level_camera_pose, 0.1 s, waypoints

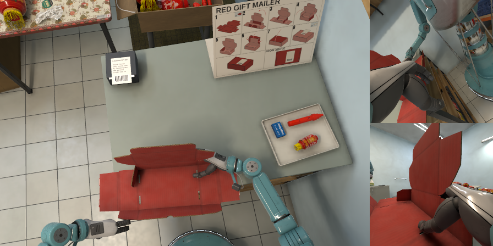R 23 1124 185, -78 56 -27, -55 -43 71, 56, tips 17 13 124, 24 86 125, 4 83 125. L -238 1115 -29, 17 98 3, -96 17 -20, 57, tips 15 -11 124, 21 -83 125, 4 -83 125. Base. Camera 1952, 0 95 30, 100 0 0
R506781296422556473445457571056t500500500i500500500m500500500 L441779243517598503404517480057t500500500i500500500m500500500 B500500500

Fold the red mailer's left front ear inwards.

R506783296422557474444457571058t479498497i501499500 L441779253518598505405518473058t499501500
